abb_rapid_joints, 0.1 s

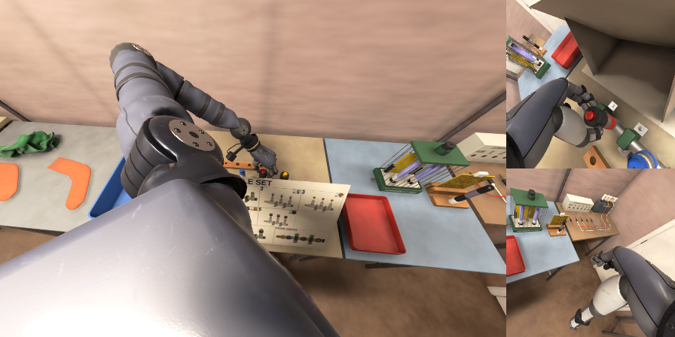R joints -2 119 21 113 104 -62 35, 476 -354 537, 0 0 -100, 100 0 0, 96, tips 15 -12 123, 21 106 124, 4 106 125, -13 107 122, -28 104 102. L joints 44 90 -90 117 108 -21 -60, 322 333 123, 0 0 -100, -50 87 0, 32, tips 15 -22 124, 24 -70 126, 6 -70 125, -10 -40 66, -22 -39 60. Torso joints 887. Base. Head 57 58. Camera 88 58 734, 29 44 -85, 83 -55 0
T_ROB_R: MoveAbsJ [-2.2,119.3,20.5,113.0,103.9,-61.6,34.5], vmax, fine, tool0;
T_ROB_R: g_MoveTo 96.0;
T_ROB_R: Set_thumb [14.9,-12.1,123.1];
T_ROB_R: Set_index [21.1,105.7,124.2];
T_ROB_R: Set_middle [3.9,106.3,125.3];
T_ROB_R: Set_ring [-12.5,106.7,121.6];
T_ROB_R: Set_little [-28.2,104.4,102.2];
T_ROB_L: MoveAbsJ [43.9,89.9,-89.7,117.1,107.8,-20.9,-60.3], vmax, fine, tool0;
T_ROB_L: g_MoveTo 32.4;
T_ROB_L: Set_thumb [14.6,-22.1,124.5];
T_ROB_L: Set_index [23.6,-69.5,125.5];
T_ROB_L: Set_middle [6.0,-69.5,125.2];
T_ROB_L: Set_ring [-10.2,-39.9,65.9];
T_ROB_L: Set_little [-21.7,-38.7,59.9];
Set_torso [886.9];
Set_base [0.0,0.0,0.0];
Set_head [56.6,58.1];

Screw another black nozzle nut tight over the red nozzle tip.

T_ROB_R: MoveAbsJ [-2.4,119.4,20.6,112.9,103.9,-61.5,34.5], vmax, fine, tool0;
T_ROB_R: Set_thumb [14.9,-12.0,123.1];
T_ROB_L: MoveAbsJ [44.4,88.7,-88.8,115.4,112.1,-25.6,-68.2], vmax, fine, tool0;
T_ROB_L: g_MoveTo 17.2;
T_ROB_L: Set_thumb [15.1,-24.9,124.0];
T_ROB_L: Set_index [23.6,-66.3,125.5];
T_ROB_L: Set_middle [6.0,-66.7,125.2];
T_ROB_L: Set_ring [-10.2,-39.9,65.8];
T_ROB_L: Set_little [-21.5,-38.7,60.0];
Set_base [-0.1,0.0,0.0];
